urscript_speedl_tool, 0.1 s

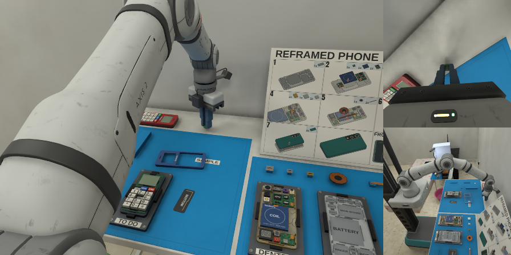R 21 492 788, 0 100 1, 67 1 -75, 11. Camera 518, -3 54 84, 100 6 0

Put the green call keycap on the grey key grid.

speedl(in_tool([-0.117, 0.030, -0.135, 0.01, 0.01, -0.74]), a=5)
rq_move(236)
